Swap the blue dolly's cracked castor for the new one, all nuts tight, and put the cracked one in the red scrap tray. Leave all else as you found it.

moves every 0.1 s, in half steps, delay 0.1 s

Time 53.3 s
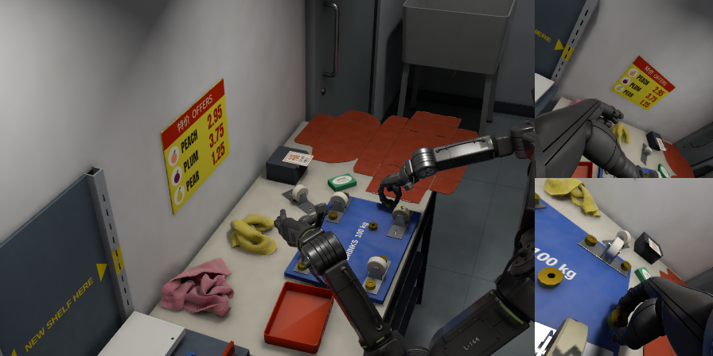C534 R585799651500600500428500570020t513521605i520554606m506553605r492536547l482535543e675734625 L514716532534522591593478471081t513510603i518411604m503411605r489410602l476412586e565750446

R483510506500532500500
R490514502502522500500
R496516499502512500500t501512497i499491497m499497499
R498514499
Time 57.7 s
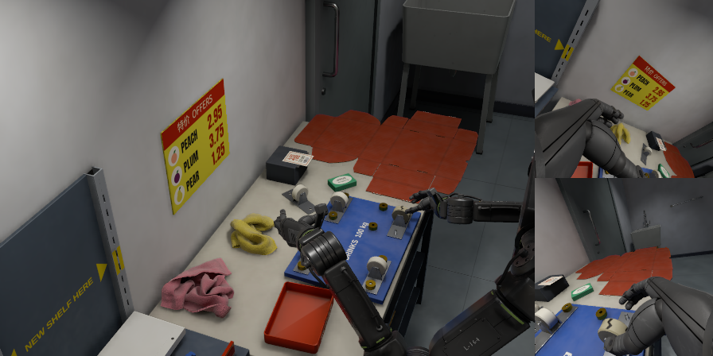C534 R599786629426557535543500591048t512509605i520570606m505570605r492534556l482533550e696762588 L514716532534522591593478471081t513510603i518411604m503411605r489410602l476412586e565750446

R491540506e486524466
R485552508
R480556509
R478550510
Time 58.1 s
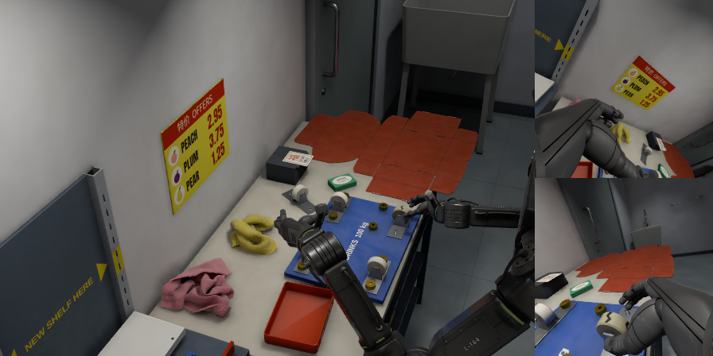C534 R597793631426557535543500591048t512509605i520570606m505570605r492534556l482533550e693766583 L514716532534522591593478471081t513510603i518411604m503411605r489410602l476412586e565750446

R482536509
R487522507
hold
hold
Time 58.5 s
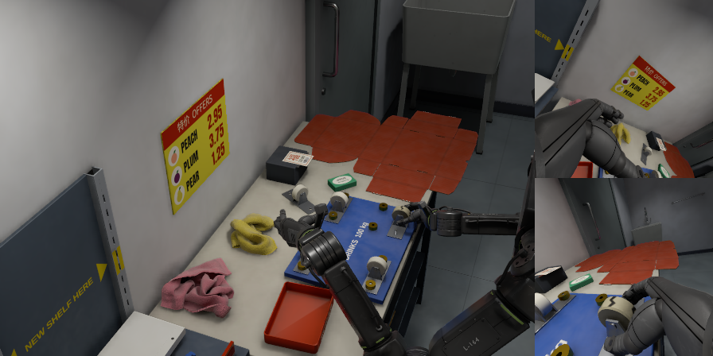C534 R594800632426557535543500591048t512509605i520570606m505570605r492534556l482533550e690768582 L514716532534522591593478471081t513510603i518411604m503411605r489410602l476412586e565750446

hold
hold
Rt500504500i500496500m500495500
R502500500498502500500
R502500500500500500500i500495500m500495500
